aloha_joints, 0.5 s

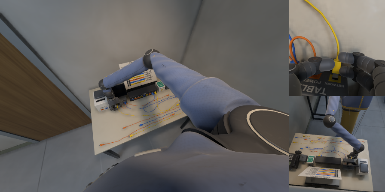R joints 78 9 -116 79 -65 -9 68, 737 30 29, 0 -8 -100, -7 99 -8, 7, tips 0 -16 158, 15 11 161, -15 16 161. Torso joints 930. Base. Camera 128 -34 938, 56 -23 -79, -38 -92 0
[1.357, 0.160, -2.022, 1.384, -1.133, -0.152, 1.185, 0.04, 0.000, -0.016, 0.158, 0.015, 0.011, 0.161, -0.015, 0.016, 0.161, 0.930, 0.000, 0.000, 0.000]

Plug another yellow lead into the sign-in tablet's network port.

[1.360, 0.159, -2.025, 1.368, -1.122, -0.140, 1.170, 0.00, 0.000, 0.001, 0.148, 0.015, -0.003, 0.152, -0.015, -0.001, 0.152, 0.929, 0.000, 0.000, -0.001]
